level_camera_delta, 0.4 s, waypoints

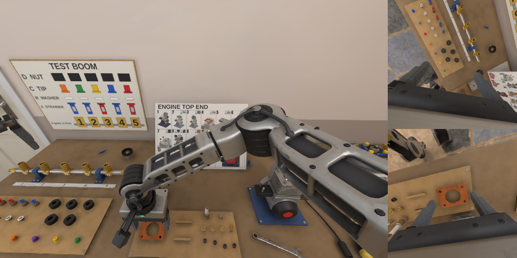R -129 488 209, 0 100 0, -100 0 2, 85. L -415 225 221, -15 96 25, 63 -10 77, 110. Base. Camera 537, 0 55 83, 100 0 0

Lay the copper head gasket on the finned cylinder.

R499520502 L500500500 B500500500
